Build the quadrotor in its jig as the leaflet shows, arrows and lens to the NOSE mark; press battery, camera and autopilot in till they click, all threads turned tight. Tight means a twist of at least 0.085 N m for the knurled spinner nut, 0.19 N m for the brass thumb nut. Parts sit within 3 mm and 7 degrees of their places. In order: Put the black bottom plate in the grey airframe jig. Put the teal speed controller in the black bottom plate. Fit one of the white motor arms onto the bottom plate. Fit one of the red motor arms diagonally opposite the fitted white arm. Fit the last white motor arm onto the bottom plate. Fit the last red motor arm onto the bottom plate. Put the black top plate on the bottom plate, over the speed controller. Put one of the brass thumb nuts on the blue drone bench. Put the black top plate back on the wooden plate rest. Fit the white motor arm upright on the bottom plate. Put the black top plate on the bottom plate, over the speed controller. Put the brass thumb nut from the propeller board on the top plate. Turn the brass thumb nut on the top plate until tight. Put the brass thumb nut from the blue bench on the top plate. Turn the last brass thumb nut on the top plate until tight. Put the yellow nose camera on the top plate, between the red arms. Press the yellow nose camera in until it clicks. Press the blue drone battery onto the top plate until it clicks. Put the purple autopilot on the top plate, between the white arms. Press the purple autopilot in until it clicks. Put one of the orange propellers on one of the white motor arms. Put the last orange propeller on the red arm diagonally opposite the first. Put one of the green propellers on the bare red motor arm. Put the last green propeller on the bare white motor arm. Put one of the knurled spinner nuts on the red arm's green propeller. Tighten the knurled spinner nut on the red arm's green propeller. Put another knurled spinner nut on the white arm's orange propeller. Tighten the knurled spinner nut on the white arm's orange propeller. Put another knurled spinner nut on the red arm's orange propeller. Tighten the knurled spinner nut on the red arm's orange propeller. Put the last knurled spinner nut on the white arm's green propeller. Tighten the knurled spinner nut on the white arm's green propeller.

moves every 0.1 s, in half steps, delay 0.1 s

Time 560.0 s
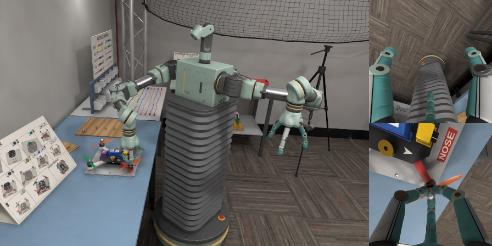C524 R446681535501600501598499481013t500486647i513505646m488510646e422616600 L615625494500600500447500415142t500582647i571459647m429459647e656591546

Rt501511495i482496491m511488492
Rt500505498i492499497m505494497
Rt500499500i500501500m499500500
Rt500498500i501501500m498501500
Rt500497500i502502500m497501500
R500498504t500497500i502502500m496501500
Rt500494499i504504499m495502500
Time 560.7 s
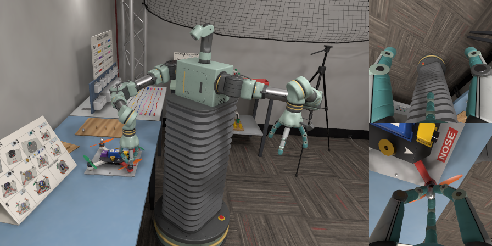C524 R446681534501600501598499481019t500483647i516506647m485511646e422616600 L615625494500600500447500415142t500582647i571459647m429459647e656591546

Rt500495500i504504500m497500501
Rt500497500i502503500
hold
Ri500501500m499499500
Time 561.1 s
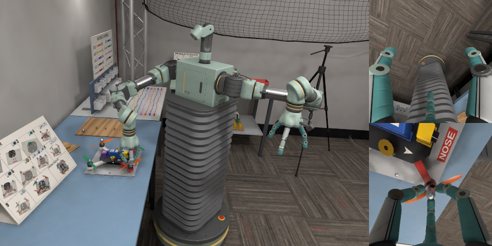C524 R446681534501600501598499481028t500478647i519510647m482512647e422616601 L615625494500600500447500415142t500582647i571459647m429459647e656591546

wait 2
R500488502
R500474502t500499500i501501500m499501500
R496458508500498500500t500498500
R490450514500496500500
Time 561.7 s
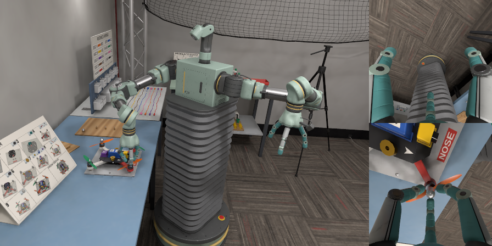C524 R446679534501600501598499481029t500478647i520511647m480511647e422615600 L615625494500600500447500415142t500582647i571459647m429459647e656591546

R472452536500488500500
R451460559498478500500
R427470587498466500500
R407480609500458500500
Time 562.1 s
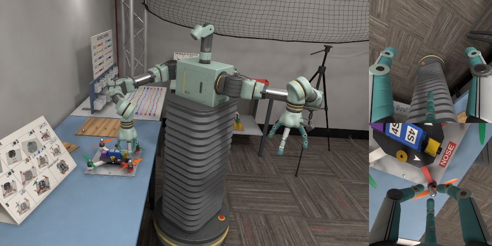C524 R440672541500600500599500490031t500476647i520512647m480512647e415610608 L615625494500600500447500415142t500582647i571459647m429459647e656591546

R397486621500452498500
R391490627500450498500
R391494629500450498500
R391498629500450500500
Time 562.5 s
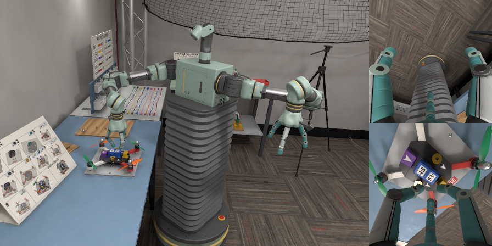C524 R423671560501600500599499516031t500476647i520512647m480512647e405605628 L615625494500600500447500415142t500582647i571459647m429459647e656591546

R391498629500450500500
R391500629500450500500
R391504629500450500500
R391506629500450500500
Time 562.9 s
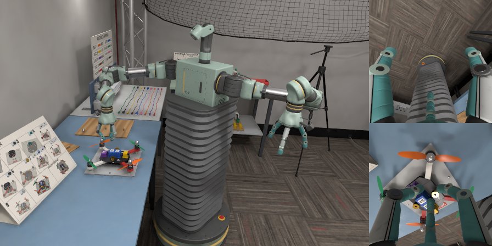C524 R406671579501600500591499542031t500476647i520512647m480512647e400602649 L615625494500600500447500415142t500582647i571459647m429459647e656591546

R391508627500450500500
R389508627500450500500
R389510629500450502500
R391512629500448502500
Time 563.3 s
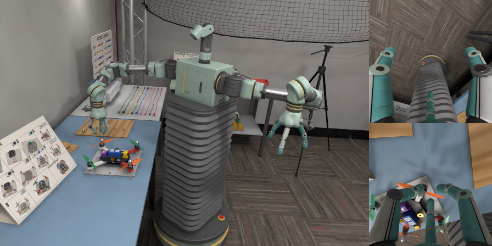C524 R389673599501600500577499564031t500476647i520512647m480512647e400599667 L615625494500600500447500415142t500582647i571459647m429459647e656591546

R391516629500448502500
R393518627500450500500
R391522627498450500500
R393524627500450500500
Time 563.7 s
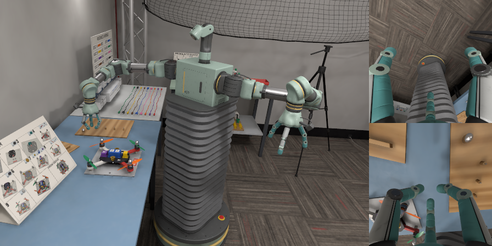C524 R372675618501600500557499582031t500476647i520512647m480512647e403598679 L615625494500600500447500415142t500582647i571459647m429459647e656591545

R397530623500452502500
R405534613500454502500
R423540591500464502500
R447546563500474502500
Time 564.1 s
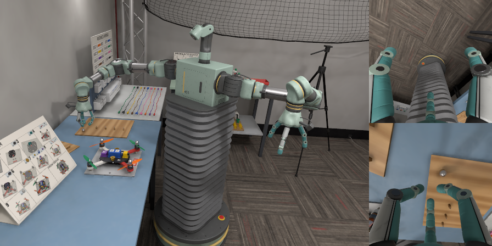C524 R358680634501600500537499593031t500476647i520512647m480512647e404599682 L614625494500600500447500415142t500582647i571459647m429459647e656591545

R470538536
R488528516
hold
R500504502500498500500
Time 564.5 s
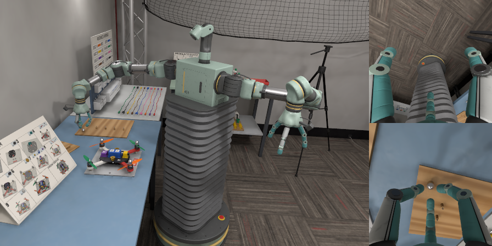C524 R353686640501600500529499596031t500476647i520512647m480512647e404602681 L614625494500600500447500415142t500582647i571459647m429459647e656591545

hold
hold
R502498502
hold
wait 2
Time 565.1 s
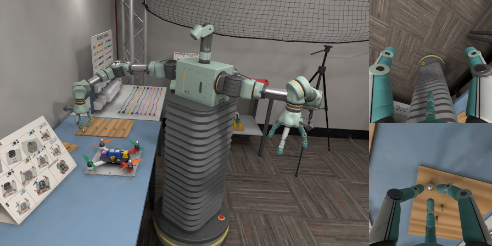C524 R353687640501600501529499596031t500476647i520512647m480512647e404603681 L614625494500600500447500415142t500582647i571459647m429459647e656591545

R502496500
R504496500
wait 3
R502502502498490500500
R502506502498478502500
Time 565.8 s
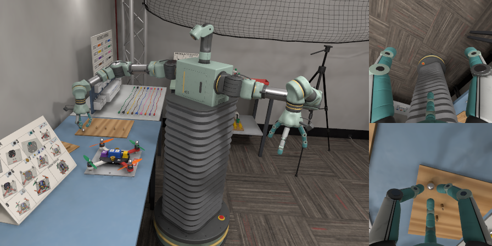C524 R353687640501600501528499596031t500476647i520512647m480512647e404602681 L614625494500600500447500415142t500582647i571459647m429459647e656591545

R502512502498472502500
R502518502498472502500
R502528502500480500500
R500536500
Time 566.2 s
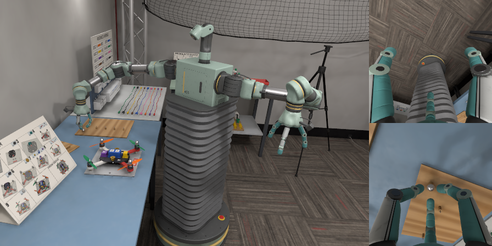C524 R353689640500600500515500599031t500476647i520512647m480512647e404604681 L614625494500600500447500415142t500582647i571459647m429459647e656591545

R502532500
R502524500
hold
hold
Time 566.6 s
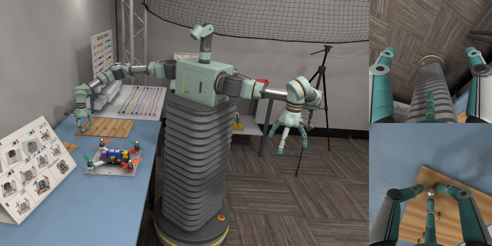C524 R353694640500600500512500599031t500476647i520512647m480512647e404606679 L614625494500600500447500415142t500582647i571459647m429459647e656591545

hold
Rt500505500i496498500m504498500
Rm504497500
Rt500506500i495497500m504497500
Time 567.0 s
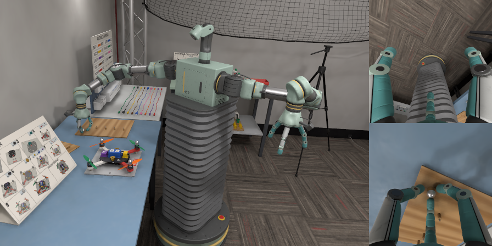C524 R353694640500600500512500599025t500480647i518510647m482510647e404606679 L614625494500600500447500415142t500582647i571459647m429459647e656591545

Rt500506500i495497500m505497500
Rt500506500i495497500m505498500
Rt500506500i495497500m505497500
Rt500502498i497498498m503498498
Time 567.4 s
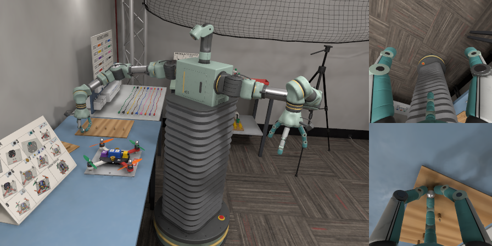C524 R353694640500600500512500599016t500485648i514508648m486508648e404606679 L614625494500600500447500415142t500582647i571459647m429459647e656591545

Rt500505497i493495496m507496496
Rt500508495i489493493m511494493
R500498502t500509496i488493494m511494494
Rt500509496i488494494
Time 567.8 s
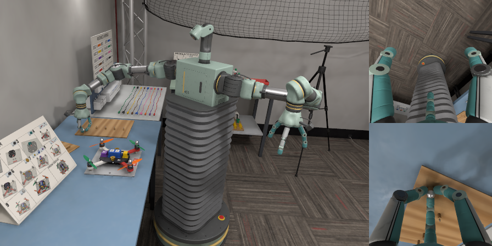C524 R353694640500600500512500599014t500485646i514508647m487507646e404606679 L614625494500600500447500415142t500582647i571459647m429459647e656591545

hold
hold
hold
R502484500
R504470498500498500500
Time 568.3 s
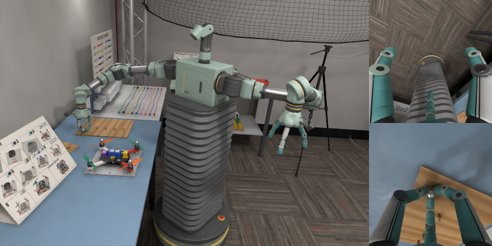C524 R353694640500600500512500599014t500486646i514508647m487507646e404606679 L614625494500600500447500415142t500582647i571459647m429459647e656591545

R508458484500490500500
R516454466500480500500
R529452432500464500500
R543452404500448500500
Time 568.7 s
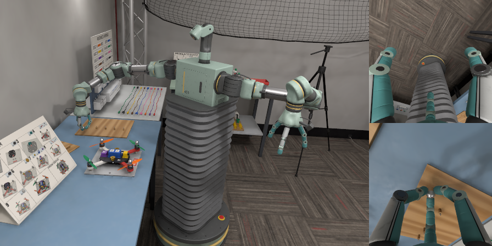C524 R355688636500600500504500600014t500486646i513508647m487507646e404603680 L614624494500600500447500415142t500582647i571459647m429459647e656591545

R553452379500434500500
R558454365500426500500
R562458359500422500500e483478418
R562462357500420500500
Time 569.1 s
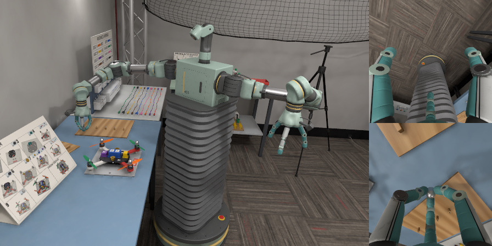C524 R363681616500600500467500595014t500486646i513508647m487507646e401600671 L614625494500600500447500415142t500582647i571459647m429459647e656591545

R564466355498420500500
R564468355498420498500
R564470355500420498500i488493493
R564472353500418500500
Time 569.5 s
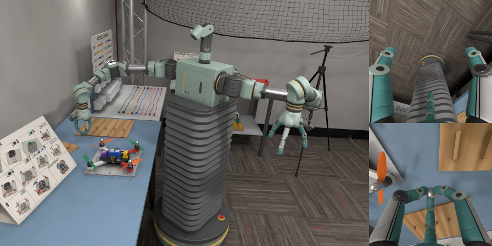C524 R373676593501600500431501572014t500486646i513508647m487507646e400597656 L614625494500600500447500415142t500582647i571459647m429459647e656591545

R564474353500418500500
R564476353498418500500
R564478353498418500500
R564482353498418500500
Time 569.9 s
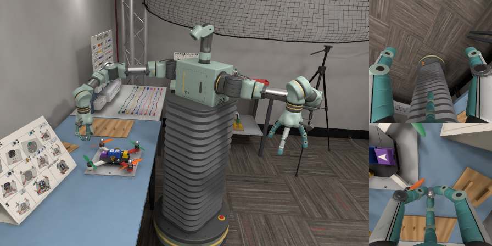C524 R382673570501600500406501535014t500486646i513508646m487507646e402596636 L615625494500600500447500415142t500582647i571459647m429459647e656591546

R564486353498418500500
R562490355500420500500
R558498367500426500500
R551506385498436502500
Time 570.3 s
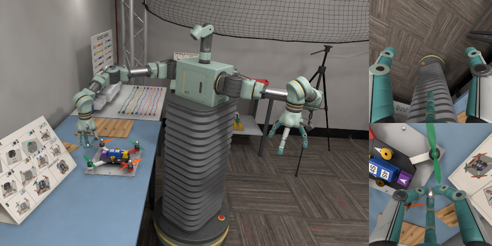C524 R392671547501600501400501493014t500486646i513508646m487507646e410596613 L615625494500600500447500415142t500582647i571459647m429459647e656591546

R539516416498452502500
R525524446498468502500
R512524474498482500500
R506518490
